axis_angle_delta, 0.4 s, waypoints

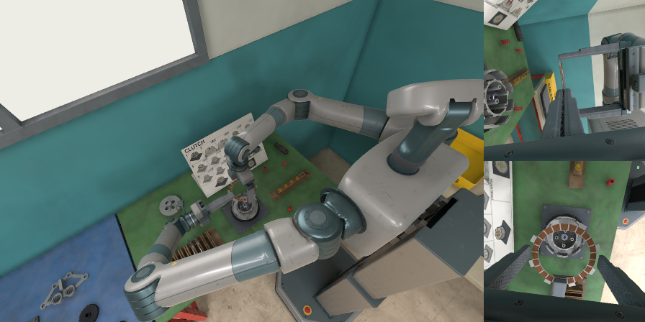R 427 246 236, 0 1 -100, -100 5 0, 122. L 430 303 227, -5 -100 0, 0 0 100, 2. Base. Camera -1 473 1065, 53 -30 -80, -57 -82 -8

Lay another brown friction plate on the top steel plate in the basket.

right position: 0.0 0.0 0.0; rotation: -0.16 -0.98 -0.13 0.2; gripper: 10.4
left position: 0.0 0.0 0.0; rotation: -0.21 -0.98 0.03 0.1; gripper: 0.0
base: 0.0 0.0 0.0
